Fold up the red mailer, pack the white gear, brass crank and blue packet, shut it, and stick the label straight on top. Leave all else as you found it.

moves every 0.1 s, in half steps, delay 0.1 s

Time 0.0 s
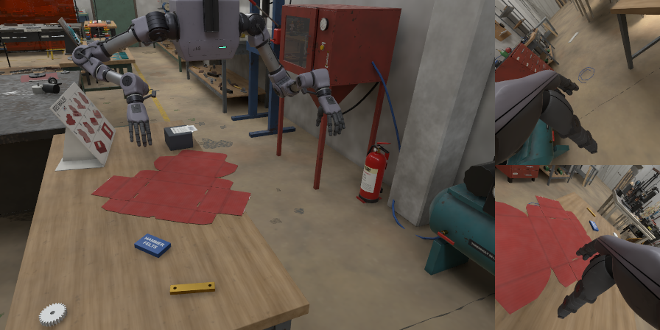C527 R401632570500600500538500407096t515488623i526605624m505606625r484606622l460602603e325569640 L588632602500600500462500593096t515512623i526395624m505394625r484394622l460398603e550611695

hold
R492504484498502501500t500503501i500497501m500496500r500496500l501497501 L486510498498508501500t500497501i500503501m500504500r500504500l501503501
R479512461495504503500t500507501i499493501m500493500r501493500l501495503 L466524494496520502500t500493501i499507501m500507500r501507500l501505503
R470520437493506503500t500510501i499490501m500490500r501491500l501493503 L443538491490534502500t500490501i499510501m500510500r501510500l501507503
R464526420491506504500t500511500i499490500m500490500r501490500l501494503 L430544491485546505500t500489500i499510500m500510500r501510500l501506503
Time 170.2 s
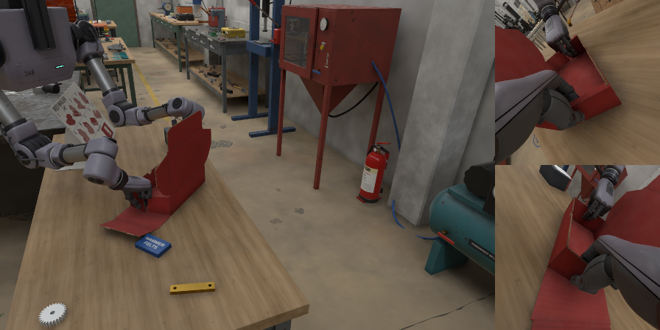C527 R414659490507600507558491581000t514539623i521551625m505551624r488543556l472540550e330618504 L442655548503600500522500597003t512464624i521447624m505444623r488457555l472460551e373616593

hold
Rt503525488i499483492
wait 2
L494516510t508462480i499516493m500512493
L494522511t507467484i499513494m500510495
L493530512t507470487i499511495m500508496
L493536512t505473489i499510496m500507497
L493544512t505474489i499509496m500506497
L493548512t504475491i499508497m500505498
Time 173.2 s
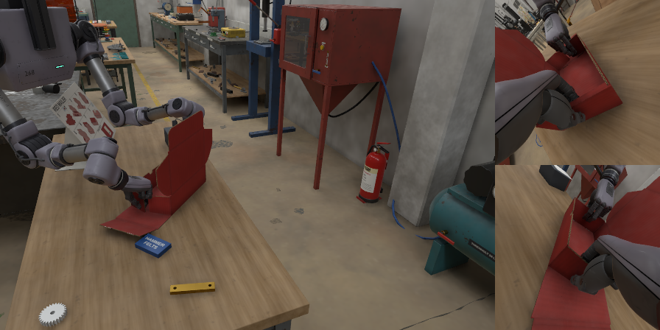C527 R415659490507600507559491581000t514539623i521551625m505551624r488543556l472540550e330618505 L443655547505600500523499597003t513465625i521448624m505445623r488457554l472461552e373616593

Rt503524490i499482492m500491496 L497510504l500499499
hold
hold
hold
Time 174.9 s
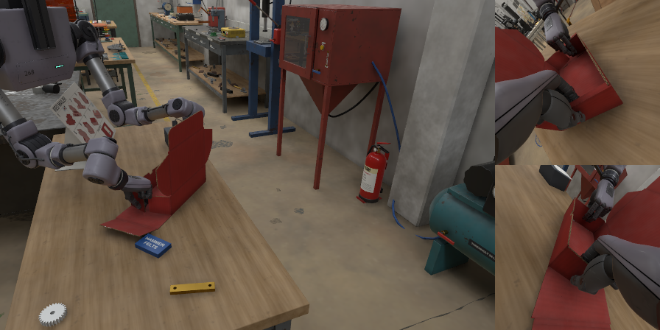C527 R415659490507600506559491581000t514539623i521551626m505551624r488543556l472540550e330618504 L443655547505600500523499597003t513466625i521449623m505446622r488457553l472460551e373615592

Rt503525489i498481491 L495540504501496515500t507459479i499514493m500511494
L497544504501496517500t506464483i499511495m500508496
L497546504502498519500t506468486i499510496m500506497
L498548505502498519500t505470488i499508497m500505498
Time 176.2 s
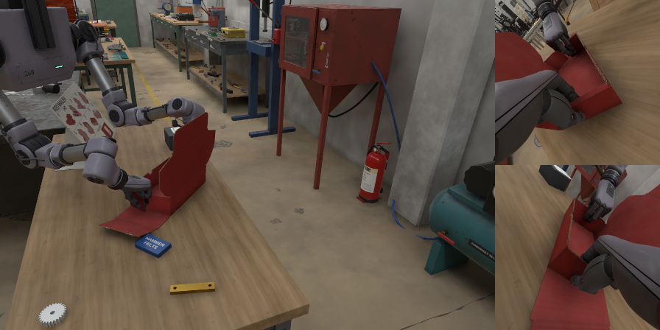C527 R414659490507600507559491580000t513539623i521550626m505551625r488543556l472540550e330618504 L443655547505600501524498597005t513465625i521447624m505445623r488457555l472460551e373615591

R498512501 Lt504478492
R498516501
hold
hold
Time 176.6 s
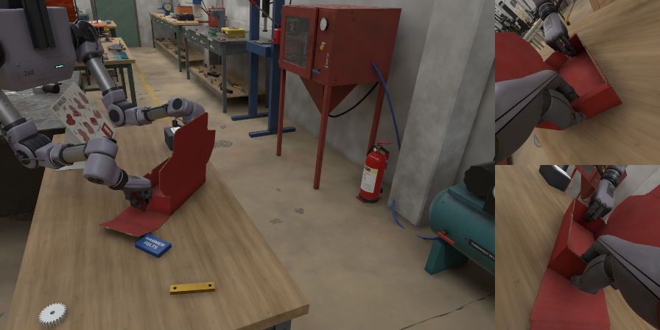C527 R415659490507600507559490580000t514539623i521550625m505551625r488543556l472540550e330618505 L443655547505600501524498597005t513465625i521447624m505444623r488457555l472460551e373615591

R497518499
R497520499
Rt505526488i499486493m500489493
hold
R496520500
hold
R496520500502500504500 Lt504479493i499507497
R499518503503500512500
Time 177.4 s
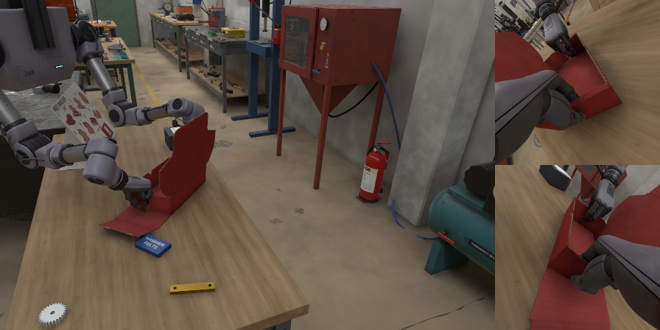C527 R415660490507600507558490581000t514540623i521551625m505552624r488543556l472540550e330618504 L443655547505600501524498597005t513465625i521447624m505444623r488457555l472460551e373615591

R503518505506500517500
R501518506504500514500
hold
hold
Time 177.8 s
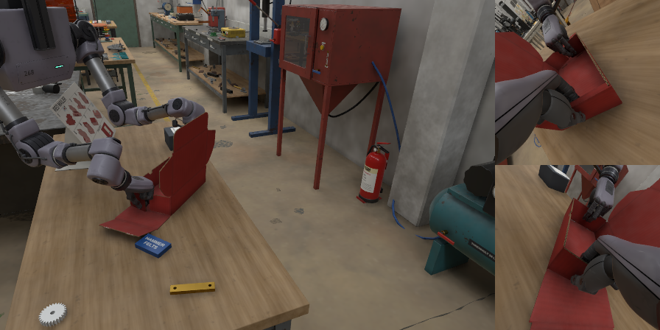C527 R415659490501600509559492580000t514540623i521551625m505552624r488543556l472540550e333616503 L443655547504600501523498597005t513465625i521447624m505445623r488457555l472460551e374615591

L498508501t505474490i499509496m500507497
L498512501t507461480i499516492m500513493r500501502l500500501
L498516501t509455474i498520490m500516491
L498520501t509454473i498520490m500517490r500500501
L498524501t508453473m500516491l500500499
L498526501
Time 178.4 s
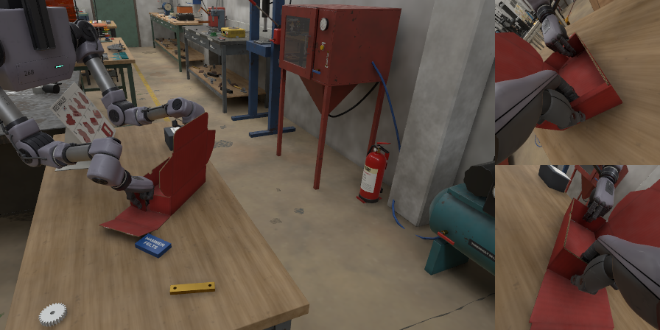C527 R415659491501600509559492580000t514540623i521551625m505552624r488543556l472540550e333616503 L443655547506600501524498597003t513465625i521449624m505446623r488457554l472460551e373615591

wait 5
L499530503
L499536503
L499540503
L499544503
hold
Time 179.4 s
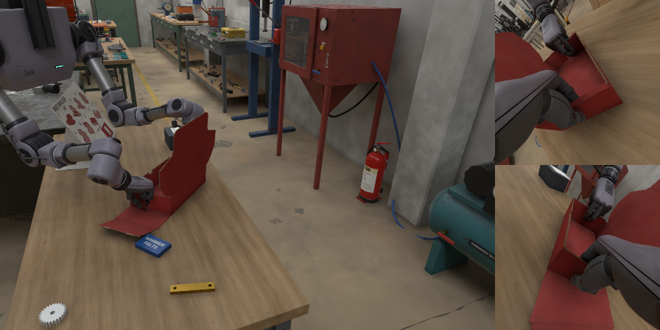C527 R415659491501600509559492580000t514540623i521551625m505552624r488543556l472540550e333616503 L443655547506600501524497597003t513466625i521449624m505447622r488457554l472460551e373615591

hold
hold
L497544504501498511500t507458478i499515493m500511494
L499544503502498514500t507462482i499513494m500509495
L500544504502498514500t506465484i499511495m500507496
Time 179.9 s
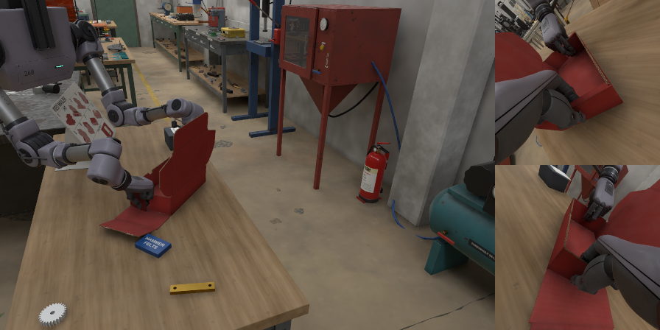C527 R415659491501600509559492580000t514540623i521551625m505552624r488543556l472540550e333616503 L443656546506600502524497597003t513466625i521449624m505447622r488457553l472460551e373614590

L500544504501498515500t506467486i499509496m500506497
L500544504501498515500t505469487i499508496m500505498
L500546504t505470489i499507497m500504499
L501552506t505471489
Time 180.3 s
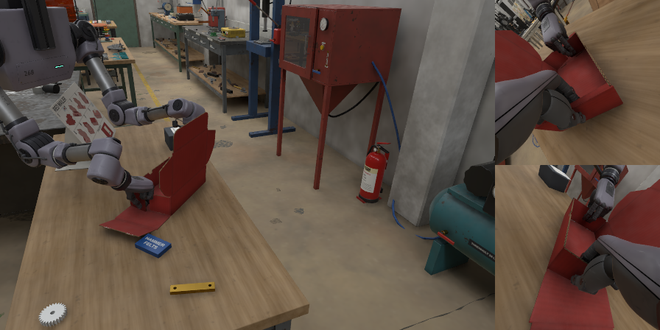C527 R415659490501600509559492580000t514540623i521551625m505552624r488543556l472540550e333616503 L443656546504600503524496597004t513468625i521450623m505448622r488457552l472460551e374614590

L499558507i500506498m500503499
R501500502500500500500 L501500502500500500500t504471490
hold
hold
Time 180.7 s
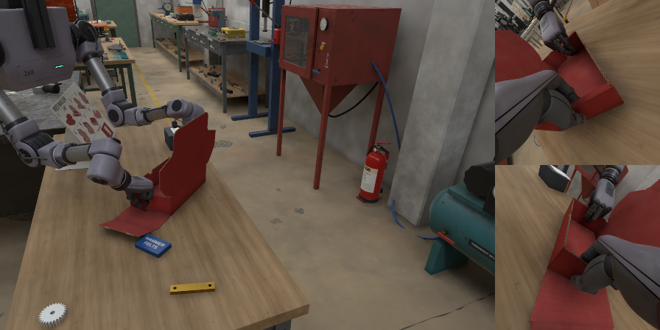C527 R415659490502600508559492580000t514539623i521551625m505552624r488543556l472540550e333617504 L443655546508600504524494597004t513466625i521448624m505446623r488457554l472460551e373615590

Lt504474490i499509496m500506497
hold
hold
R498506501 L497504499
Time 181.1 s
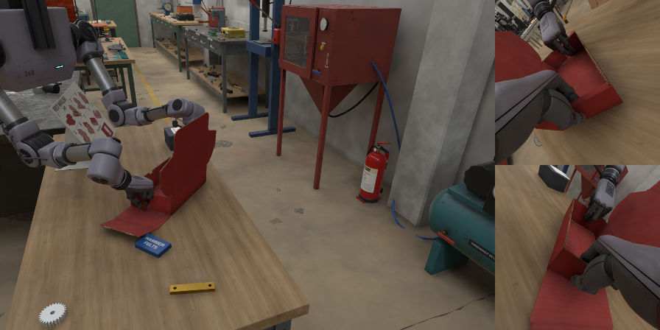C527 R415659490502600509559492580000t513539623i521551625m505552624r488543556l472540550e333617503 L443655546506600503524496597004t513466625i521448624m505446623r488457555l472460551e374614590

R498510501 Lt505475491
R498514501
R498516501 Li499508497
R498518501
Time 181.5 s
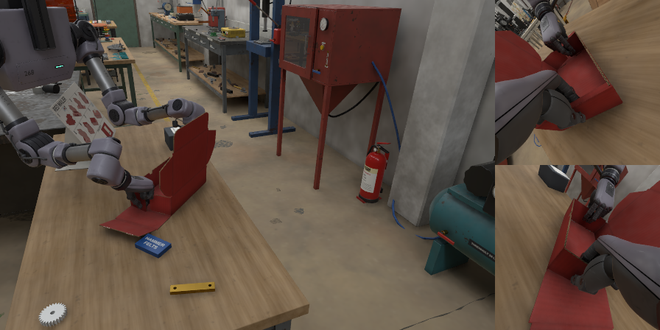C527 R415659491503600509559491580000t514540623i521551625m505552624r488543556l472540550e333617504 L443655546506600503524496597005t513467625i521448624m505446623r488457554l472460551e374614590

hold
hold
Lt506470488i499510495m500507496
Lt508458478i499517491m500513492r500501502l500500501
Lt509453473i498520489m500516490
Lt509452472
Li498520489r500500501
Lm500516491l500500499
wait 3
L497506499
L497512499500500504500
L499516498501500506500
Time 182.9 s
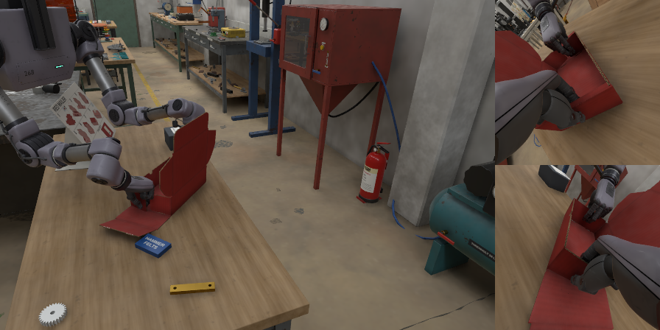C527 R415659491503600509559491581000t514540623i521551625m505552624r488543556l472540550e333617504 L443656546505600503525496597003t512466625i521449624m505447623r488457554l472460551e374614590

L499520498502498508500t511452472
L497524499t509451472i498519490m500514491
L498528501500498509500
L498532501501498511500
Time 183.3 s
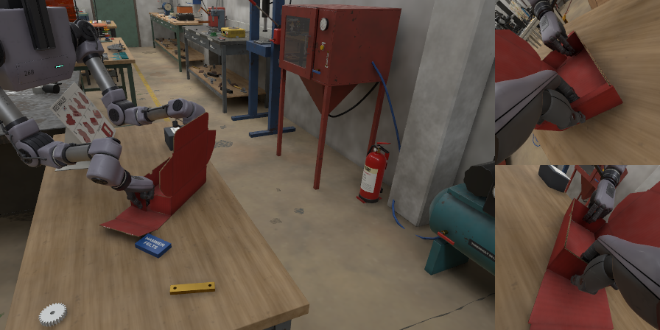C527 R415659491503600509559491581000t514539623i521551625m505552624r488543556l472540550e333617504 L443656546505600504525495597003t512467625i521450624m505448622r488457553l472460551e374613589

L498536501
L498540501501498513500
L498542501
L499544503
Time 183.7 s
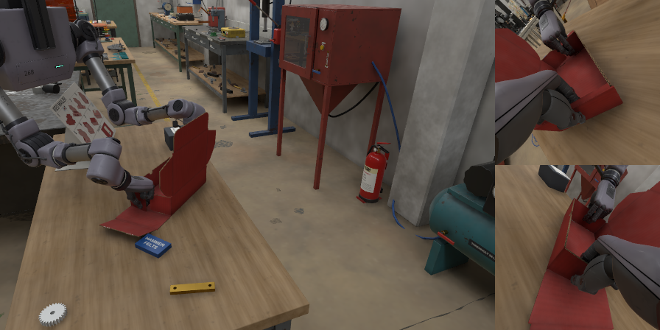C527 R415659491503600509559491581000t514539623i521551625m505552624r488543556l472540550e333617504 L443656546504600505525494597003t512467625i521451624m505449621r488457552l472460551e375613589

hold
R500500500500500500500 L500500500500500500500
hold
hold
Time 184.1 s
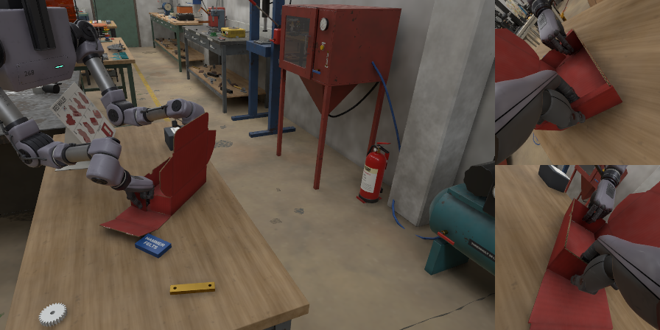C527 R415659490504600508559491581000t514539623i521551625m505552624r488543556l472540550e333617504 L443656546507600506525493597003t512466625i521449624m505447622r488457554l472460551e374614588

hold
R500502500
hold
hold
R498506501
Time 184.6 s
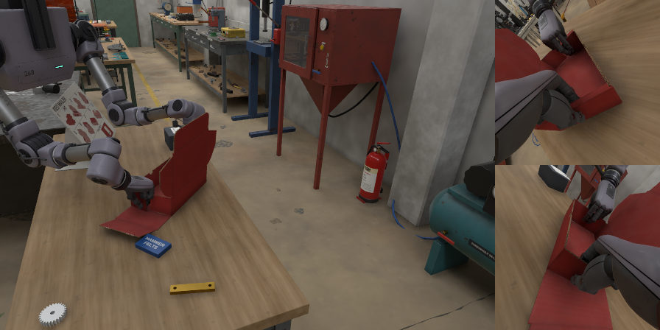C527 R416659490504600508559491581000t514539623i521551625m505552624r488543556l472540550e333617504 L444656546506600506525493597003t512466625i521449624m505447622r488457555l472460551e374613589

R498510501
R498514501
R498516501
R498516501
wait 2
R498518501t504523491i499487495m500489495
R498520501t503518493i499489496m500491496
R498522501t503515495i499491496m500492497
R497524499t503513496i499492497m500494498
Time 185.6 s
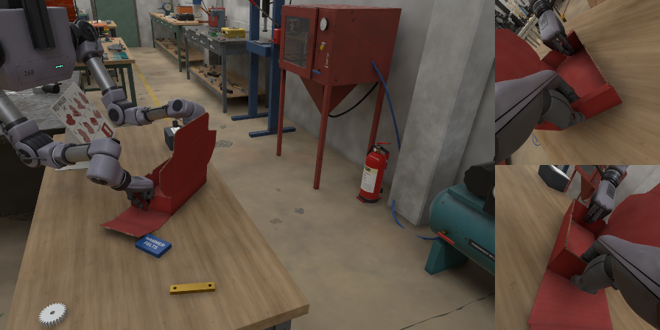C527 R416660491505600508558490581000t514539623i521551625m505553624r488543556l472540550e332617504 L444656546506600506525493597003t512466625i521449624m505447622r488457555l472460551e374613589

R496526500499500503500t502511496i499493497
R494526501497500499500t502511497m500495498
R495524503499500498500t502510497i499494498
R495524503499500498500t502509497
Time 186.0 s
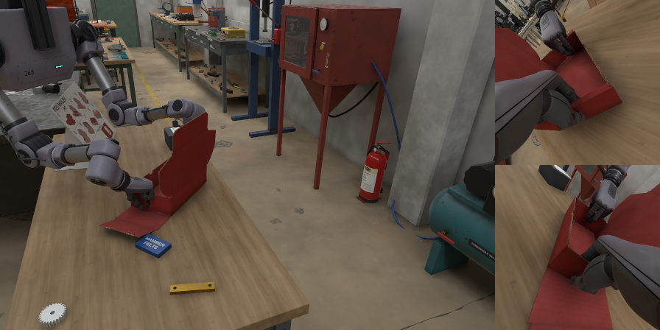C527 R416661491508599507558489581000t514538624i521551625m505552625r488543556l472540550e331618504 L444656546506600506525493597003t512466625i521449624m505447622r488457555l472460551e374613589

R493524503497500499500t502509497m500496498
R491526504497500499500
R489528505499500498500i500495498
R489528505499500498500t501509498
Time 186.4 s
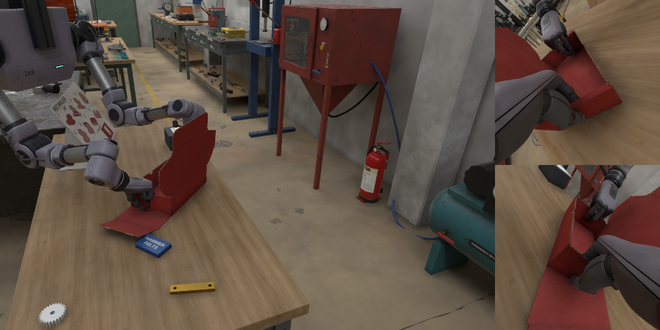C527 R416661490512599505558489581000t515538624i521550625m505552625r488543555l472540550e329619505 L444656546506600506525493597003t512466625i521449624m505447622r488457555l472460551e374613589

hold
hold
Rt501509497m500497499
hold
Lt511452472m500515491
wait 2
L496508500
L496512500
L496518500
L496522500
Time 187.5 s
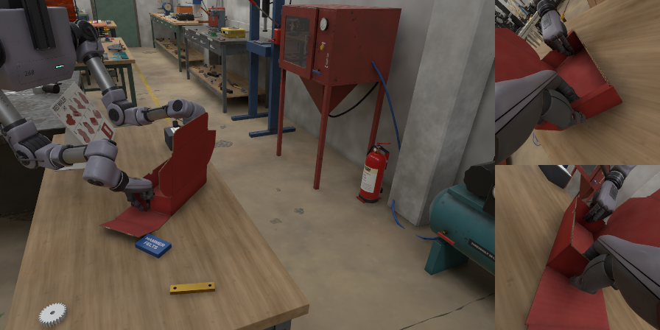C527 R417661490514599505558488581000t515537624i521550625m505552625r488543555l472540550e328619506 L444656546506600505525493597003t513466625i521450624m505448622r488457554l472460551e374613589

L496526500
L496530500
L496532500502498504500
L496532500504498505500
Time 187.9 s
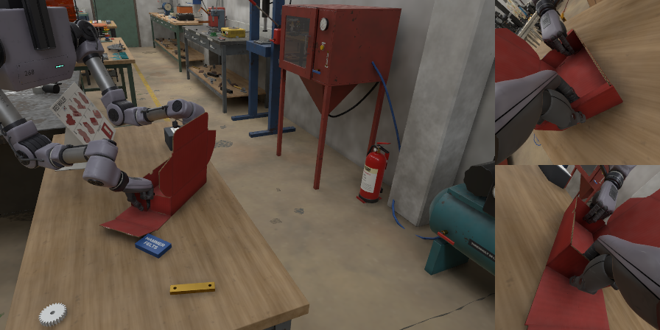C527 R417661491514599505558488581000t515537624i521550625m505552625r488543555l472540550e328619506 L444656546507600506525492597003t513467625i521450624m505448622r488457554l472460551e373613588

L496532500506498504500
L494534501508500503500
L494534501507500501500
L494534501507498501500
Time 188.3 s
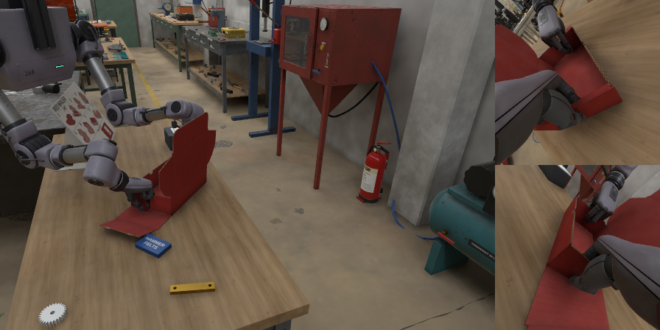C527 R417661491514599505558488581000t515537624i521550625m505552625r488543555l472540550e328619506 L444656545508599510525488596003t513467625i521450624m505448621r488457554l472460551e373613586

L494534501507498501500
L494536501507500501500
Lt509450472m500514494
L495534503
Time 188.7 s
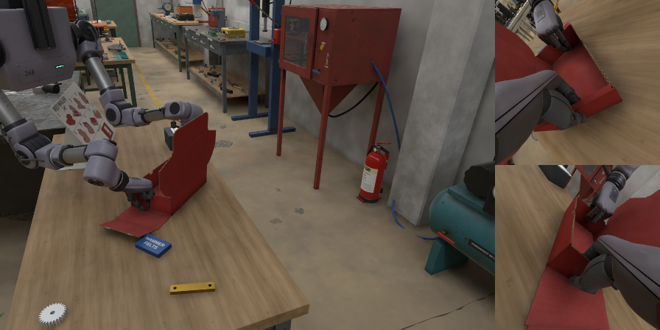C527 R417661491514599505558488581000t515537624i521550625m505552625r488543555l472540550e328619506 L444656545509599514525484596003t513468625i521451623m505448621r488457555l472460551e373612584

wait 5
L495534503503498501500
L495536503
L495538503505500502500
hold
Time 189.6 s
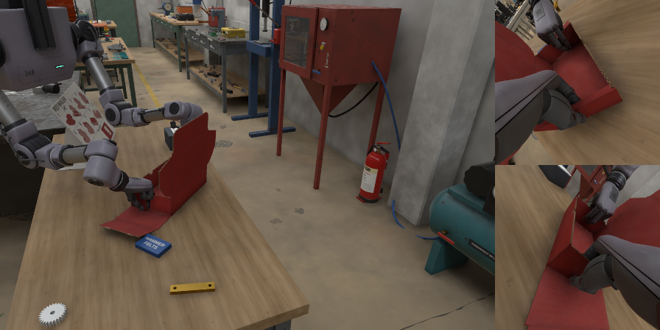C527 R417661491514599505558488581000t515537624i521550625m505552625r488543555l472540550e328619506 L444657545509599514524484596003t513467625i521451623m505448622r488457555l472460551e373612584

L495538503504500500500
L495540503504500500500
hold
L493542503505500502500
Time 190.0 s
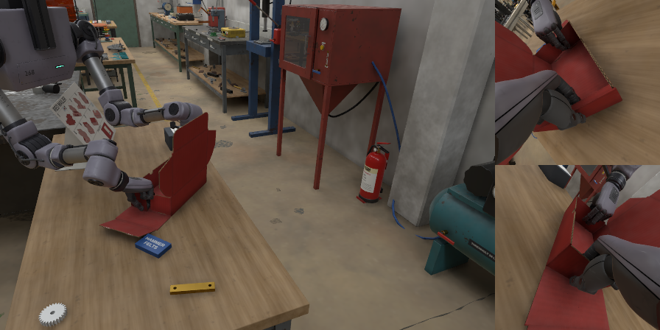C527 R417661491514599505558488581000t515537624i521550625m505552625r488543555l472540550e328619506 L444657545510598516524482595003t513468625i521451623m505448622r488457555l472460551e372612583

hold
L493544503505498502500
hold
R494502501500500500500 L494502501500500500500
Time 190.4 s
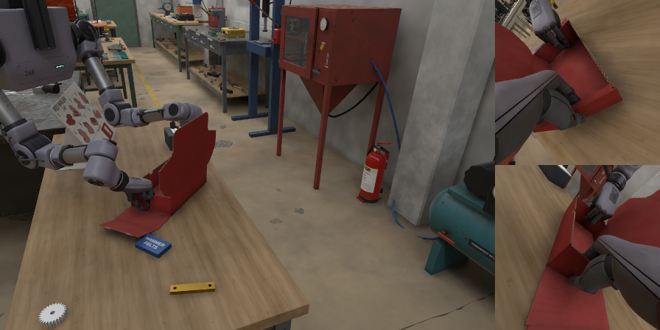C527 R417661491514599505558488581000t515537624i521550625m505552625r488543555l472540550e328619506 L444657545511598518524480595003t513468625i521451623m505448622r488457555l472460551e372612583

hold
Lm500515490
hold
hold
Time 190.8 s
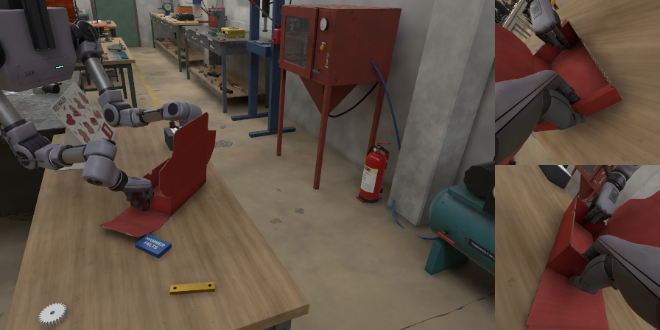C527 R416661491514599504558488581000t515537624i521550625m505552625r488543556l472540550e328619506 L444657545511598516524481595003t512467625i521450624m505447623r488457555l472460551e372612583

R498506501
R498510501
R498516501
R498520501
